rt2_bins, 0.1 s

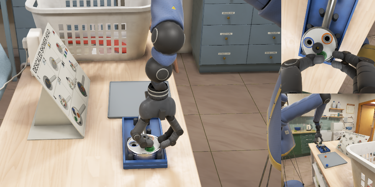R 509 158 59, 1 0 -100, -86 -51 -1, 18, tips 0 -21 157, 15 20 160, -15 20 161. Base. Camera 291 1280 881, 20 -85 -49, -97 -23 0

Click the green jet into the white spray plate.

0 128 128 125 128 128 128 222 128 128 128 128 128 128 128 128 128 128 128 128
